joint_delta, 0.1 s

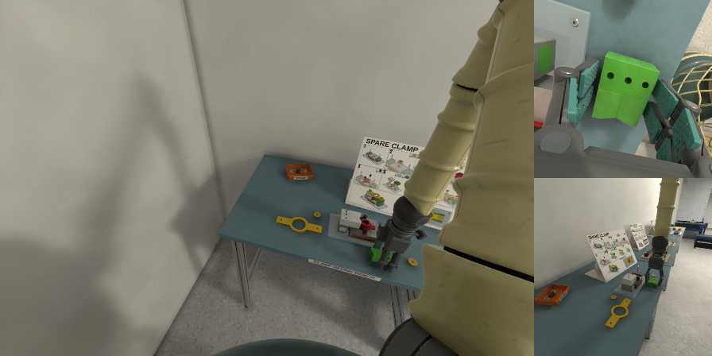R joints 148 30 -42 136 54 -2 26, 337 -553 32, 0 0 -100, -76 66 0, 66. Torso joints 688. Base. Camera 129 -36 698, 71 -30 -63, -39 -92 0

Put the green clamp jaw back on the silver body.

R501515506498499515498500 B500500500
